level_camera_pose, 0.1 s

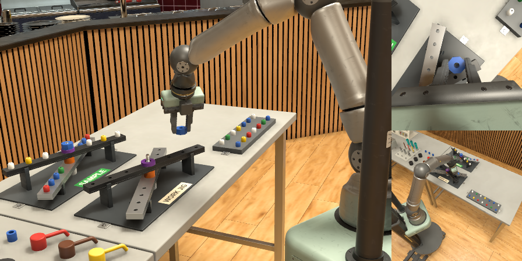R -62 488 1432, -9 94 33, 96 0 28, 31. Base. Camera 1422, -1 33 94, 100 4 0
R485622608491594533596500528031 B500500500

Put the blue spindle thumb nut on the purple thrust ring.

R477620597488594532594500534021
